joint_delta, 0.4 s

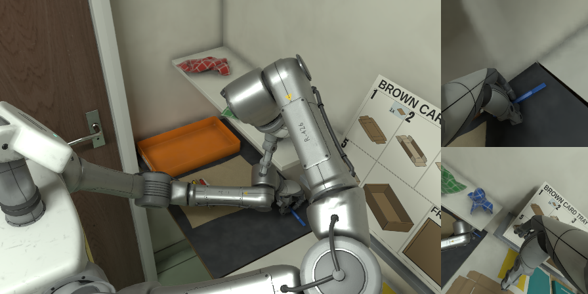R joints 101 56 -55 102 -100 99 -114, 566 -93 498, 0 0 -100, 100 0 0, 104, tips 9 -10 133, 25 112 135, 7 113 135, -11 113 131. L joints 45 12 -35 61 11 -60 41, 805 114 2, 3 0 -100, -100 1 -3, 1, tips 18 -38 121, 19 -64 122, 7 -47 72, -11 -44 64. Torso joints 736. Base. Camera 96 -624 1108, 39 67 -64, 86 -51 -1

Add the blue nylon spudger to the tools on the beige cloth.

L501500501502501497499499t500497500i500503500m500500498r500499498 B500500500
